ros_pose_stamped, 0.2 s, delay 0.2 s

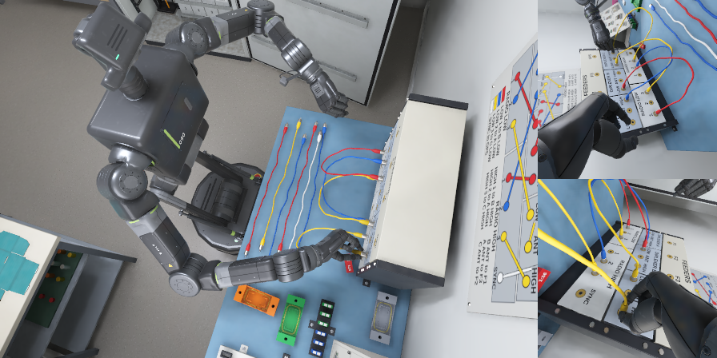R 629 -193 185, 89 -4 -45, 5 100 2, 1, tips 15 35 124, 16 57 126, 7 45 63, -11 43 56, -22 42 52. L 489 227 237, 73 24 -64, -31 95 0, 12, tips 15 -28 124, 15 -66 126, 6 -43 74, -10 -40 66, -21 -39 59. Base. Camera 529 -346 1150, -21 29 -93, 95 29 -12
right_pose: {position: {x: 0.6294, y: -0.1931, z: 0.1849}, orientation: {x: 0.026, y: 0.851, z: -0.007, w: 0.525}}
right_gripper: {position: 0.0009}
right_thumb: {thumb_x: 0.0145, thumb_y: 0.0354, thumb_z: 0.1238}
right_index: {index_x: 0.0161, index_y: 0.0572, index_z: 0.1256}
right_middle: {middle_x: 0.0066, middle_y: 0.0454, middle_z: 0.0630}
right_ring: {ring_x: -0.0106, ring_y: 0.0428, ring_z: 0.0563}
right_little: {little_x: -0.0223, little_y: 0.0419, little_z: 0.0516}
left_pose: {position: {x: 0.4891, y: 0.2269, z: 0.2368}, orientation: {x: -0.143, y: 0.895, z: 0.067, w: 0.418}}
left_gripper: {position: 0.0117}
left_thumb: {thumb_x: 0.0149, thumb_y: -0.0279, thumb_z: 0.1244}
left_index: {index_x: 0.0153, index_y: -0.0660, index_z: 0.1255}
left_middle: {middle_x: 0.0062, middle_y: -0.0432, middle_z: 0.0742}
left_ring: {ring_x: -0.0096, ring_y: -0.0402, ring_z: 0.0658}
left_little: {little_x: -0.0209, little_y: -0.0395, little_z: 0.0590}
base: {forward: 0.0000, left: 0.0000, turn_left: 0.000}

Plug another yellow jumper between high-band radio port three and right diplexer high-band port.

right_pose: {position: {x: 0.6428, y: -0.1966, z: 0.1872}, orientation: {x: 0.028, y: 0.849, z: -0.008, w: 0.528}}
right_gripper: {position: 0.0000}
right_thumb: {thumb_x: 0.0190, thumb_y: 0.0693, thumb_z: 0.1070}
right_index: {index_x: 0.0232, index_y: 0.0226, index_z: 0.1061}
right_middle: {middle_x: 0.0066, middle_y: 0.0454, middle_z: 0.0629}
right_ring: {ring_x: -0.0100, ring_y: 0.0430, ring_z: 0.0568}
right_little: {little_x: -0.0219, little_y: 0.0419, little_z: 0.0518}
left_pose: {position: {x: 0.4883, y: 0.2268, z: 0.2371}, orientation: {x: -0.143, y: 0.894, z: 0.067, w: 0.418}}
left_gripper: {position: 0.0118}
left_thumb: {thumb_x: 0.0147, thumb_y: -0.0280, thumb_z: 0.1244}
left_index: {index_x: 0.0152, index_y: -0.0657, index_z: 0.1255}
left_middle: {middle_x: 0.0061, middle_y: -0.0433, middle_z: 0.0744}
left_little: {little_x: -0.0215, little_y: -0.0395, little_z: 0.0585}
base: {forward: 0.0001, left: 0.0000, turn_left: 0.000}
